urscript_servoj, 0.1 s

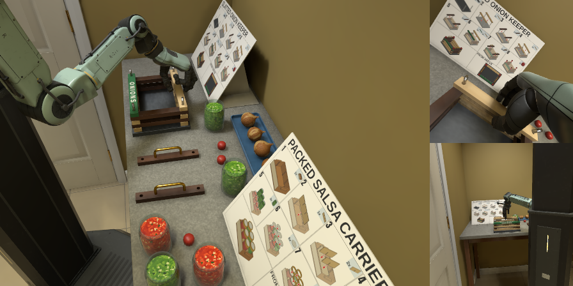R joints -88 7 98 -28 -79 49, 180 518 102, -1 1 -100, 79 61 0, 35, tips 19 29 149, 30 83 150, 8 83 150, -13 48 78. Torso joints 828. Base. Camera 674 -303 711, -28 68 -68, 91 40 2
servoj([-1.5331, 0.1173, 1.7041, -0.4835, -1.3867, 0.8613])
rq_move(178)
set_thumb([0.019, 0.029, 0.149])
set_index([0.030, 0.083, 0.150])
set_middle([0.008, 0.083, 0.150])
set_ring([-0.013, 0.048, 0.078])
set_torso([0.828])
set_base([0.000, 0.000, 0.0000])

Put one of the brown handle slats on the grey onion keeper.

servoj([-1.5312, 0.1164, 1.7155, -0.4801, -1.3930, 0.8510])
set_index([0.030, 0.084, 0.150])
set_ring([-0.013, 0.049, 0.079])
